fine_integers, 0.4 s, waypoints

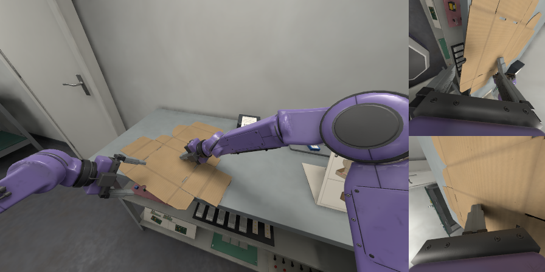R 577 43 17, 42 65 -63, -33 -54 -78, 0. L 441 196 69, 38 -59 -71, 63 -39 67, 94. Base. Camera 136 -9 455, 80 -8 -60, -10 -100 0
57650,4266,1733,-21822,6268,-3137,0,44109,19642,6860,21295,10200,1194,9400,0,0,0

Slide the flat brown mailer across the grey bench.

56996,4481,1275,-21930,6252,-2990,0,44164,19701,6809,21295,10205,1189,9400,15,0,0
